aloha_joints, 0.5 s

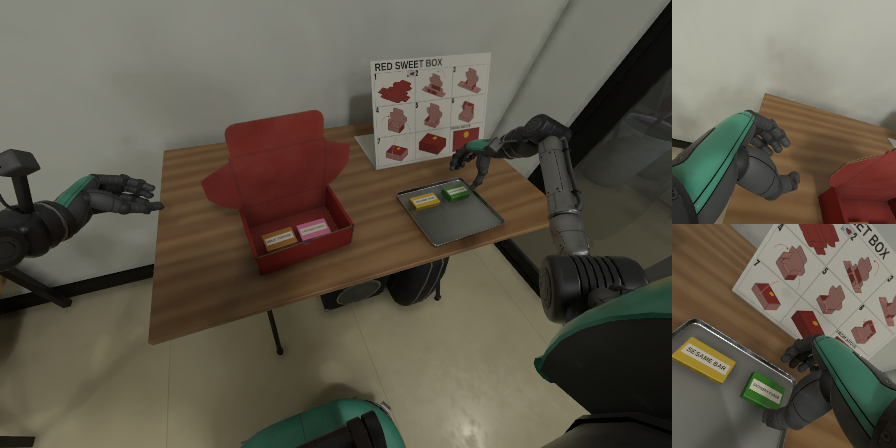R joints 36 40 18 62 45 -70 -33, 562 -574 782, 1 1 -100, 100 2 1, 69, tips 15 5 125, 21 89 125, 4 89 125, -13 89 122, -28 91 108. L joints 23 38 -15 110 44 -48 65, 591 162 873, 28 -76 -59, -93 -36 2, 36, tips 15 -21 124, 21 -72 125, 4 -72 125, -12 -73 122, -28 -75 109. Torso joints 204. Base. Head -20 41. Camera 153 -28 1246, 58 -25 -77, -33 -94 6
[0.396, 0.666, -0.256, 1.918, 0.771, -0.829, 1.133, 0.37, 0.015, -0.021, 0.124, 0.021, -0.072, 0.125, 0.004, -0.072, 0.125, -0.012, -0.073, 0.122, -0.028, -0.075, 0.109, 0.634, 0.692, 0.309, 1.089, 0.789, -1.227, -0.577, 0.72, 0.015, 0.005, 0.125, 0.021, 0.089, 0.125, 0.004, 0.089, 0.125, -0.013, 0.089, 0.122, -0.028, 0.091, 0.108, 0.204, 0.000, 0.000, 0.000, -0.341, 0.722]

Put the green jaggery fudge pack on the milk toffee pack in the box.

[0.396, 0.666, -0.256, 1.918, 0.771, -0.830, 1.133, 0.37, 0.015, -0.022, 0.124, 0.021, -0.072, 0.126, 0.004, -0.072, 0.125, -0.012, -0.073, 0.122, -0.028, -0.075, 0.109, 0.621, 0.666, 0.301, 1.031, 0.787, -1.152, -0.622, 0.72, 0.015, 0.005, 0.125, 0.021, 0.088, 0.125, 0.004, 0.088, 0.125, -0.013, 0.089, 0.122, -0.027, 0.091, 0.108, 0.203, 0.000, 0.000, 0.000, -0.341, 0.722]
